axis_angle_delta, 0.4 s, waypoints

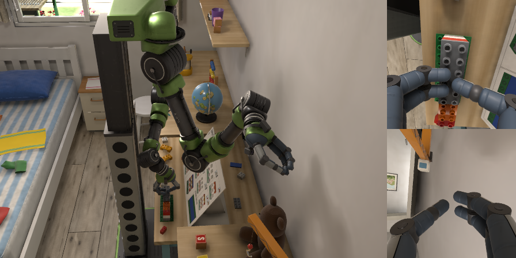R 384 -634 679, 41 -86 -30, 85 48 -21, 6, tips 0 -12 146, 12 11 147, -12 11 147. L 72 -149 71, 0 -1 -100, 100 -3 0, 2, tips 0 9 126, 12 -9 128, -12 -10 128. Base. Camera 73 -1266 1305, 9 79 -61, 100 -9 2

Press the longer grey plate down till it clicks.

right position: 0.0 -0.2 -0.1; rotation: 0.93 0.37 -0.06 0.7; gripper: 0.6; thumb: 0.0 0.0 0.0; index: 0.0 0.0 0.0; middle: 0.0 0.0 0.0
left position: 0.0 0.2 -1.8; rotation: 0.87 -0.46 0.18 0.4; gripper: 0.0; thumb: 0.0 -0.2 0.0; index: 0.0 0.2 0.0; middle: 0.0 0.2 0.0
base: 0.0 0.0 0.0
